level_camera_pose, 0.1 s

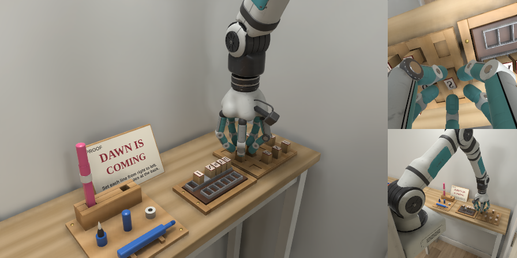R 119 363 633, 5 100 5, -87 2 49, 31, tips 0 -24 146, 22 -7 145, 14 19 145, -14 19 146, -26 -8 146. Base. Camera 420, 0 45 89, 100 -1 0
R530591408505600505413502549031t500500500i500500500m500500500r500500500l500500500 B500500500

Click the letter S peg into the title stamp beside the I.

R530591408505600505413502549036t500498501i503499502m502503501r497502501l501500501
